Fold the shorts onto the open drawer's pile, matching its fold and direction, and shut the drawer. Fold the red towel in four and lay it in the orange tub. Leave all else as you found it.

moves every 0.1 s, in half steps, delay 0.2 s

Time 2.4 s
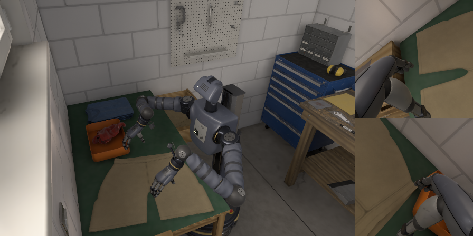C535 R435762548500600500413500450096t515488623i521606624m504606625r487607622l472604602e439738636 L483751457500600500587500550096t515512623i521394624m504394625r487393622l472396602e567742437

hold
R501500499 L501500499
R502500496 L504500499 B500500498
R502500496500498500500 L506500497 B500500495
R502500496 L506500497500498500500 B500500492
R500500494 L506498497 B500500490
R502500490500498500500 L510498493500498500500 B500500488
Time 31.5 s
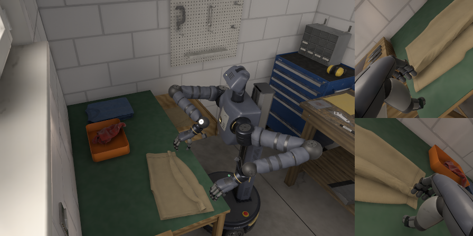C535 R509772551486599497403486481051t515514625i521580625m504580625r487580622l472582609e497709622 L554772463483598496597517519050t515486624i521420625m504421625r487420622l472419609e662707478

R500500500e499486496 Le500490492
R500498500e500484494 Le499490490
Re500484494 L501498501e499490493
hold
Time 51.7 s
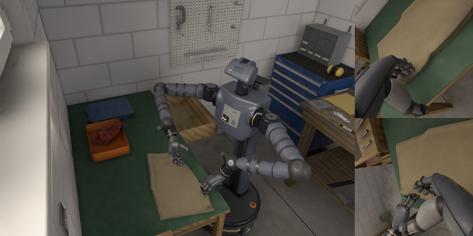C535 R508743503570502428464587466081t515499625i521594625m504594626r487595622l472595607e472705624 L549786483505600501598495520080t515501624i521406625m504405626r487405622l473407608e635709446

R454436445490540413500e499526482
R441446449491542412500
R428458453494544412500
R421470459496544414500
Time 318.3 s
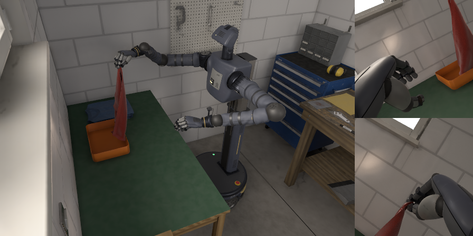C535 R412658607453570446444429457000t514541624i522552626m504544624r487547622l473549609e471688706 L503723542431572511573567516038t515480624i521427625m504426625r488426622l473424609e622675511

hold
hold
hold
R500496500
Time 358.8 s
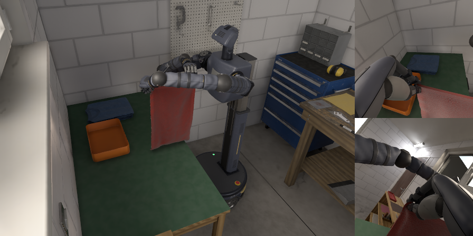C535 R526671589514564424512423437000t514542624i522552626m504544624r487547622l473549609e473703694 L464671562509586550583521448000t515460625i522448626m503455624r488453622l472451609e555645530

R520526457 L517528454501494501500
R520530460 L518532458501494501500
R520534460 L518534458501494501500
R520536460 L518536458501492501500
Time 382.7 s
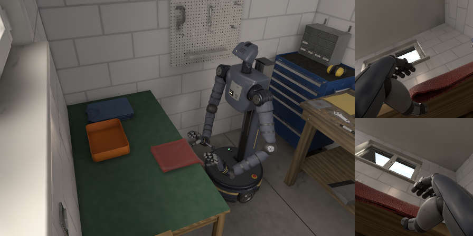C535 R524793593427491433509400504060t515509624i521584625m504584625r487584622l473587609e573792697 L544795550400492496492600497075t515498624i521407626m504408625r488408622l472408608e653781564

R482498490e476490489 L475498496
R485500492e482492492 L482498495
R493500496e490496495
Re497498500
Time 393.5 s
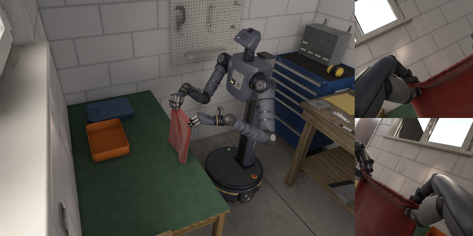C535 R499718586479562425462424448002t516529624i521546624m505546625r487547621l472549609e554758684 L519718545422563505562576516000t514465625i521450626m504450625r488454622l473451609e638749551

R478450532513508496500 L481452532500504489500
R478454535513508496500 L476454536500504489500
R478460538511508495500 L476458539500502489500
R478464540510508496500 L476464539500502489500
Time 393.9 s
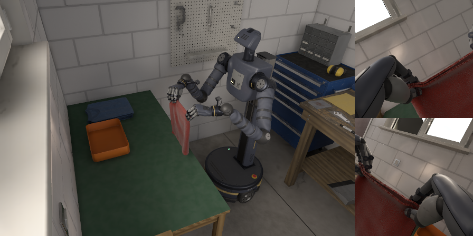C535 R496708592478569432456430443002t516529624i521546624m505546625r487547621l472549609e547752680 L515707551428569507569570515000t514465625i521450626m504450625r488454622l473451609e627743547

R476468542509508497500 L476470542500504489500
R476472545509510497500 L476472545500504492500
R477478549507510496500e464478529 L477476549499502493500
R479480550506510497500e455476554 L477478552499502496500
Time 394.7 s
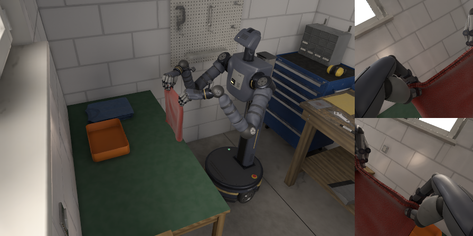C535 R486696611473578443445439442002t516529624i521546624m505546625r487547621l472549609e531741690 L505696570438578510578561512000t514465625i521450626m504450625r488454622l473451609e604733548

R486492541503506497500 L486492541499502496500
R488496534503504497500 L488494534
R489496527503504500500 L492496527500500497500
R494498520503502500500 L494498517
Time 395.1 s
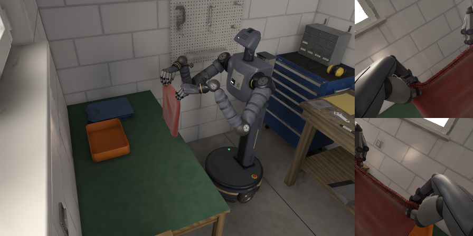C535 R482694621471580447441442444002t516529624i521546624m505546625r487547621l472549609e526738699 L501694580440580510580559510000t514465625i521450626m504450624r488454622l473451609e596731552

R497498511501502499500 L497498511
L498500504500502500500
hold
L501500499
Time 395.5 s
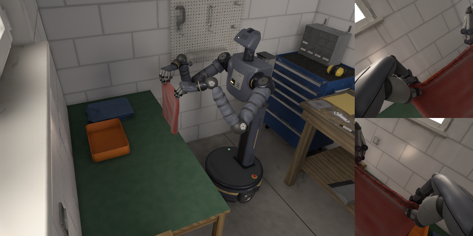C535 R480693625471581449440443444002t516529624i521546624m505546625r487547621l472549609e525737702 L500693584441580510581558510000t514465625i521450626m504450624r488454622l473451609e592730554

hold
R501500501
hold
hold
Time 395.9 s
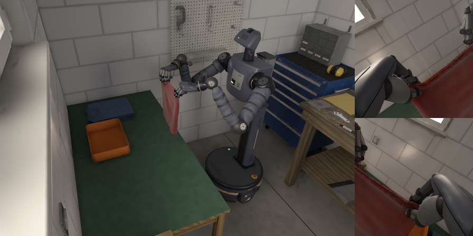C535 R480693625471581449440443444002t516529624i521546624m505546625r487547621l472549609e525737702 L500693584441580510581558510000t514465625i521450626m504450624r488454622l473451609e592730554

hold
hold
hold
hold
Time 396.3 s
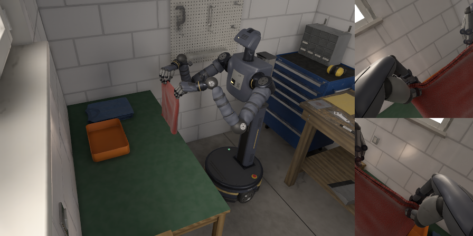C535 R480693625471581449440443444002t516529624i521546624m505546625r487547621l472549609e525737702 L500693584441580510581558510000t514465625i521450626m504450624r488454622l473451609e592730554

hold
hold
hold
hold
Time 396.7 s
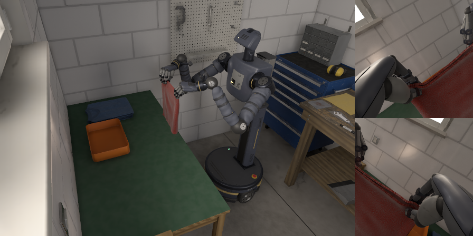C535 R480693625471581449440443444002t516529624i521546624m505546625r487547621l472549609e525737702 L500693584441580510581558510000t514465625i521450626m504450624r488454622l473451609e592730554

hold
hold
hold
hold
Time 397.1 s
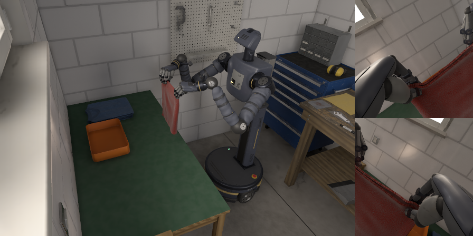C535 R480693625471581449440443444002t516529624i521546624m505546625r487547621l472549609e525737702 L500693584441580510581558510000t514465625i521450626m504450624r488454622l473451609e592730554

hold
hold
hold
hold
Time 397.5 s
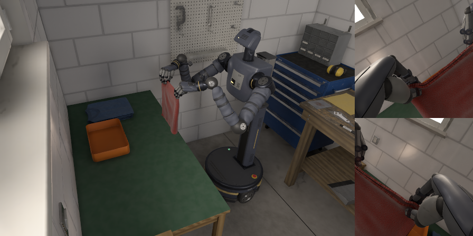C535 R480693625471581449440443444002t516529624i521546624m505546625r487547621l472549609e525737702 L500693584441580510581558510000t514465625i521450626m504450624r488454622l473451609e592730554

hold
hold
hold
hold
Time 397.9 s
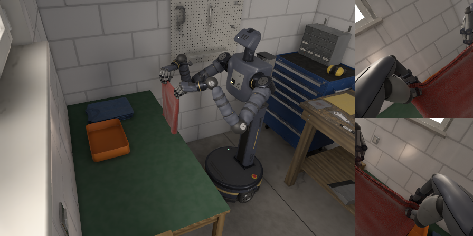C535 R480693625471581449440443444002t516529624i521546624m505546625r487547621l472549609e525737702 L500693584441580510581558510000t514465625i521450626m504450624r488454622l473451609e592730554

hold
hold
hold
hold
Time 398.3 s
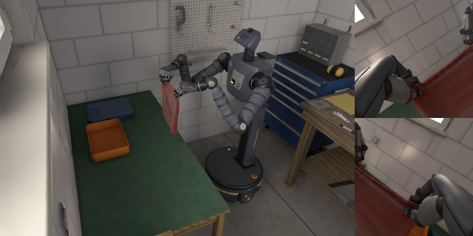C535 R480693625471581449440443444002t516529624i521546624m505546625r487547621l472549609e525737702 L500693584441580510581558510000t514465625i521450626m504450624r488454622l473451609e592730554

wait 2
B502500497
B509500487
B520499472
R491502503 L493502501 B532499455
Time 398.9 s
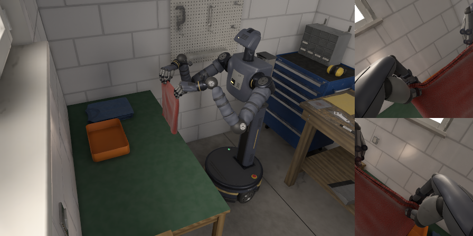C535 R480693626470581449439443445002t516529624i521546624m505546625r487547621l472549609e525737702 L499693585441580511581558509000t514465625i521450626m504450624r488454622l473451609e592730554

R487506504 B541498443
L489504502 B548497434
R497502506 B550497430
L501498504 B549497432
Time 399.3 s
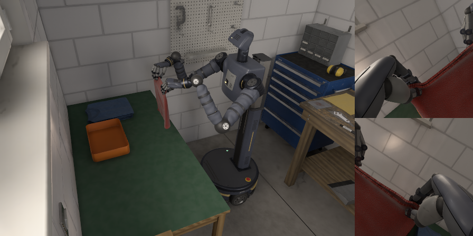C535 R462693642463581454432443454002t516529624i521546624m505546625r487547621l472549609e519737710 L475693599443580519582558498000t515465625i521450626m504450624r488454622l473451609e568730555

R503498503 B545497437
B539498446
L504498499 B529499461
R506496497 B517499477
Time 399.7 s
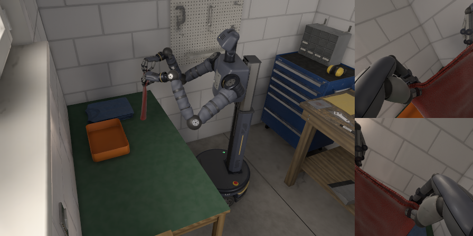C535 R441694671455581462424443468002t515529624i521546624m505546625r487547621l472549609e510737725 L445693625449580530580558482000t515465625i521450626m504450624r488454622l473451609e526730564

R509494495 B508499494
R510494493 L512494492 B511500513
L507496493 B524500532
L493504493 B539501548
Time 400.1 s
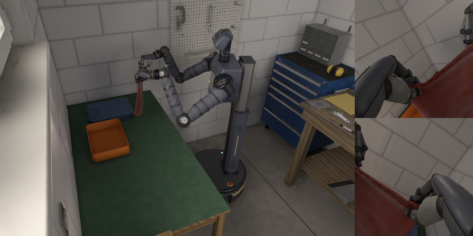C535 R435693678453581464423443472002t515529624i521546624m505546625r487547621l472549609e507737732 L437693633450581532578558477000t515465625i521450626m504450624r488454622l473451609e511730569

R480510494 L482510492 B550502560
R486508494 B556503568
B556503568
R509494497t503532487 B552503564
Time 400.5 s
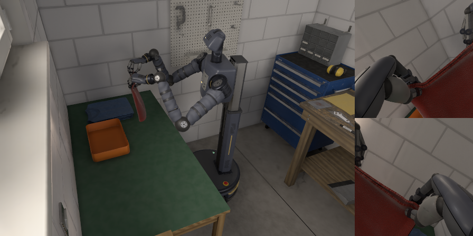C535 R416694654459581458427443462002t515529624i521546624m505546625r487547621l472549609e484737719 L425693609446581525581558489000t515465625i521450626m504450624r488454622l473451609e508730558

B544502554
B532501539
R503498506 L503498506 B517501521
hold
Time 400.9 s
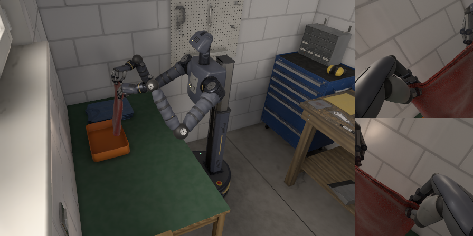C535 R399694620467581452435443449002t516529624i521546624m505546625r487547621l472549609e453737695 L415693578443580515582558503000t514465625i521450626m504450625r488454622l473451609e506730542

R511492512 L510492510
hold
hold
hold
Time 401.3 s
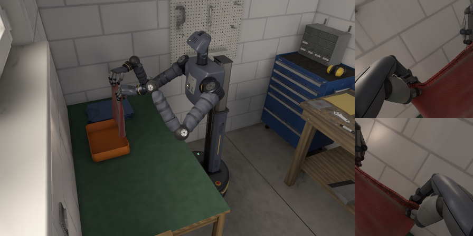C535 R399693617468581450437443448002t516529624i521546624m505546625r487547621l472549609e447737690 L416693575442580514581558505000t514465625i521450626m504450625r488454622l473451609e506730539

hold
hold
hold
hold
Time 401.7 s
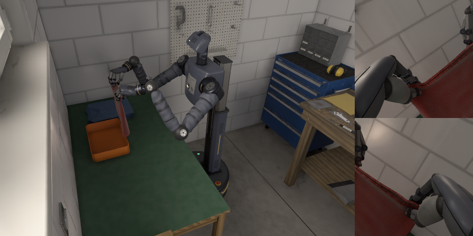C535 R397694617468581451436443448002t516529624i521546624m505546625r487547621l472549609e447737690 L414693575442580514582558505000t514465625i521450626m504450625r488454622l473451609e505730539

hold
hold
hold
hold
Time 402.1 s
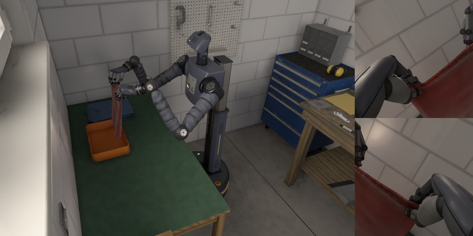C535 R398693617468581451436443448002t516529624i521546624m505546625r487547621l472549609e447737690 L415693575442580514581558505000t514465625i521450626m504450625r488454622l473451609e505730539

hold
hold
hold
hold
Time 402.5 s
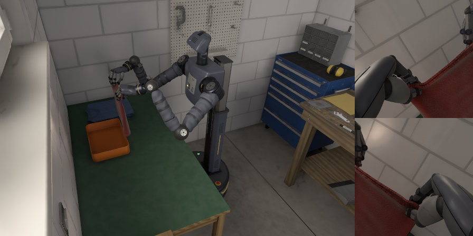C535 R398693617468581451436443448002t516529624i521546624m505546625r487547621l472549609e447737690 L415693575442580514581558505000t514465625i521450626m504450625r488454622l473451609e505730539

hold
hold
hold
hold
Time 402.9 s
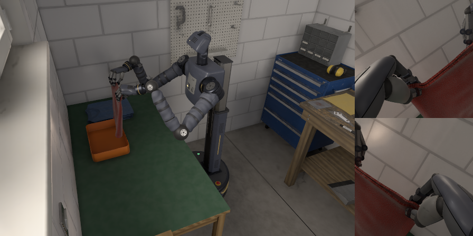C535 R398693617468581451436443448002t516529624i521546624m505546625r487547621l472549609e447737690 L415693575442580514581558505000t514465625i521450626m504450625r488454622l473451609e505730539

hold
hold
hold
hold
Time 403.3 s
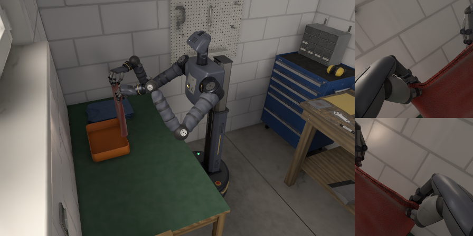C535 R398693617468581451436443448002t516529624i521546624m505546625r487547621l472549609e447737690 L415693575442580514581558505000t514465625i521450626m504450625r488454622l473451609e505730539

hold
hold
hold
hold
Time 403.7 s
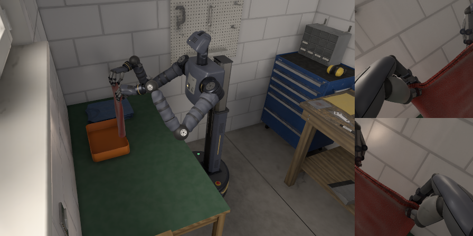C535 R398693617468581451436443448002t516529624i521546624m505546625r487547621l472549609e447737690 L415693575442580514581558505000t514465625i521450626m504450625r488454622l473451609e505730539

hold
hold
hold
hold
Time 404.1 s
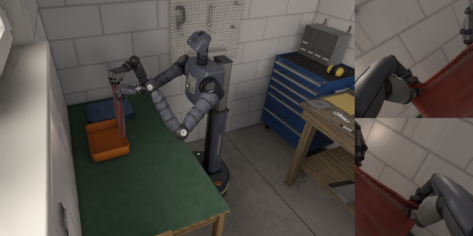C535 R398693617468581451436443448002t516529624i521546624m505546625r487547621l472549609e447737690 L415693575442580514581558505000t514465625i521450626m504450625r488454622l473451609e505730539

hold
hold
hold
hold
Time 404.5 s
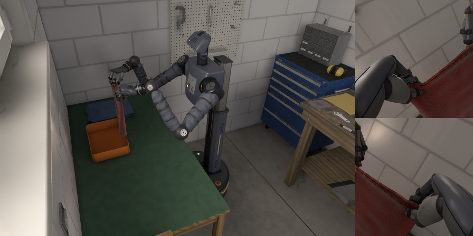C535 R398693617468581451436443448002t516529624i521546624m505546625r487547621l472549609e447737690 L415693575442580514581558505000t514465625i521450626m504450625r488454622l473451609e505730539

hold
hold
hold
hold
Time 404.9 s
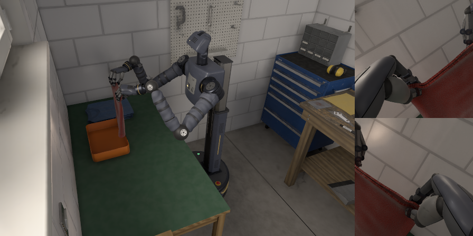C535 R398693617468581451436443448002t516529624i521546624m505546625r487547621l472549609e447737690 L415693575442580514581558505000t514465625i521450626m504450625r488454622l473451609e505730539

hold
hold
hold
hold
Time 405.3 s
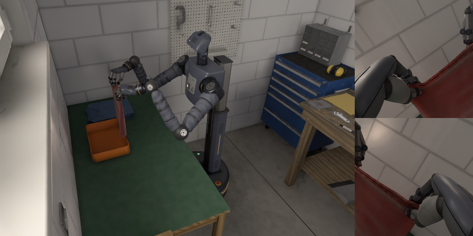C535 R398693617468581451436443448002t516529624i521546624m505546625r487547621l472549609e447737690 L415693575442580514581558505000t514465625i521450626m504450625r488454622l473451609e505730539

hold
hold
hold
R499500501 L499500501
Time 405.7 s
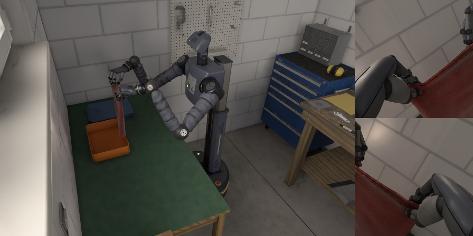C535 R398693617468581451436443448002t516529624i521546624m505546625r487547621l472549609e447737690 L415693575442580514581558505000t514465625i521450626m504450625r488454622l473451609e505730539

R497502500 L497502500
R492504500 L492502500500498500500
R487504498 L489504500
R484506498501502501500 L486506500499498499500
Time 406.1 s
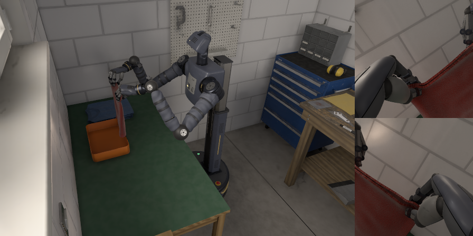C535 R397694617468581451436443448002t516529624i521546624m505546625r487547621l472549609e447737691 L414693575442580514581558505000t514465625i521450626m504450625r488454622l473451609e505730539

R483508499 L483510499499496499500
R482512498 L482512498
R480514499500502500500 L482516498500496500500
R482518498 L483518499499494501500
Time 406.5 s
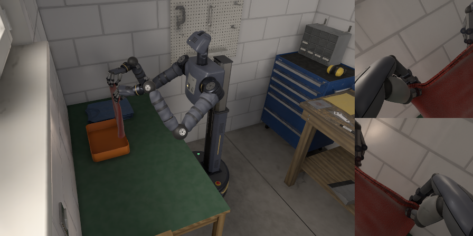C535 R394695616467581451436443448002t516529624i521546624m505546625r487547621l472549609e447737691 L411695575442581512582557506000t514465625i521450626m504450625r488454622l473451609e504730540

R486520500501502501500 L487520501
R492526500 L492524500499496499500
R497528500501502501500 L497528500
R500534500 L500536500
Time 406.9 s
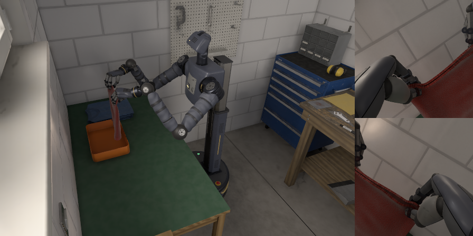C535 R390699616466581452436443449002t516529624i521546624m505546625r487547621l472549609e448738691 L407699574442581510581558508000t514465625i521450626m504450625r488454622l473451609e504731542

R503538500 L501540499
R501544501 L501542499
R500546500 L501544499
R500544500 L501544501
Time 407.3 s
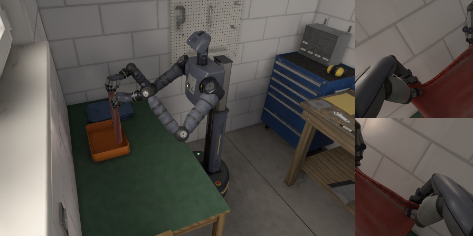C535 R390707616465581453436443449002t516529624i521546624m505546625r487547621l472549609e451743693 L407707574442581509582557509000t514465625i521450626m504450625r488454622l473451609e506736543

R500540500 L500542500
R497534500 L499536499
R493530498 L493530496
R482526492 L480524491
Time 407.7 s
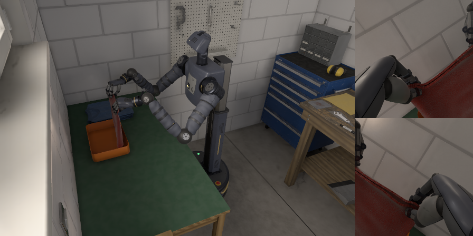C535 R390716616465581453436443449002t516529624i521546624m505546625r487547621l472549609e456748695 L407716574442581509582557509000t514465625i521450626m504450625r488454622l473451609e511741544

R469522488 L469522488
R462520483 L464520485
R461518485 L462518483
R464516485 L462516483
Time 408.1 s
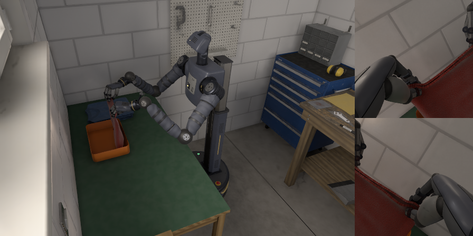C535 R385721614465581453436443449002t516529624i521546624m505546625r487547621l472549609e457749695 L402722572442581509582557509000t514465625i521450626m504450625r488454622l473451609e512742545

R465514486 L465514486
R465512486 L465512486
R465512486 L466512485
R465512486 L466512485
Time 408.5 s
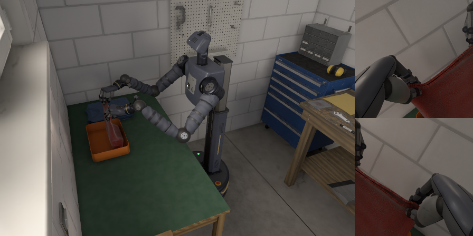C535 R377725611465581453436443449002t516529624i521546624m505546625r487547621l472549609e455747693 L394725569442581509582557509000t514465625i521450626m504450625r488454622l473451609e509741546

R465512486 L465512486
R466514488 L465514486
R468516486 L468516486
R469518488499500501500 L471516486500500503500
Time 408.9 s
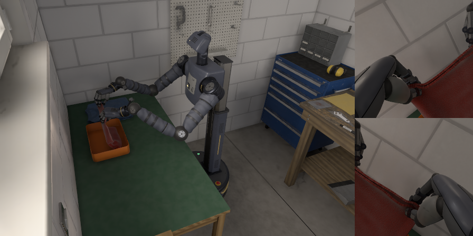C535 R369728608465581453436443449002t516529624i521546624m505546625r487547621l472549609e453744689 L387728566442581509582557509000t514465625i521450626m504450625r488454622l473451609e505739547

R469516488e487484495 L471518486
R471518489e484480504 L471518486
R471518489e486480500 L471518486
R472520491499500501500 L472520488500498503500
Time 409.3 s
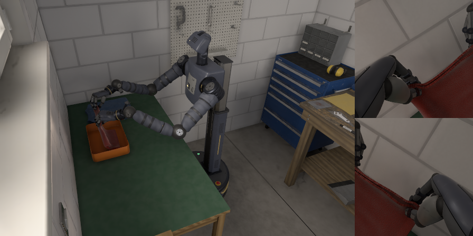C535 R363732605465581452436442449002t516529624i521546624m505546625r487547621l472549609e450741687 L380732563442581510581558509000t514465625i521450626m504450625r488454622l473451609e502737549

R473520489 L473520489
R473520489499500501500 L475520488
R473520489498500504500 L474520486500500503500
R473522489 L475522488498500504500
